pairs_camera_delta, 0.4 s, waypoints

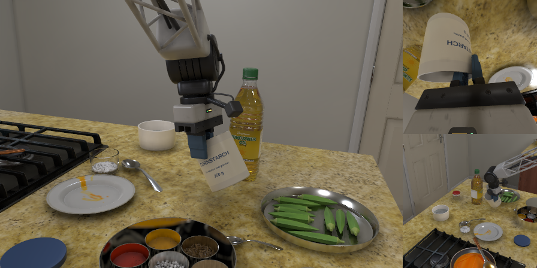R 1 36 729, 9 97 21, -61 22 -76, 11. Camera 376, 4 -95 -30

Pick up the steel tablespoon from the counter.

position x=+3 y=-4 z=-3 rotation rx=-13.0 ry=+4.8 rz=-16.4 grip=-4
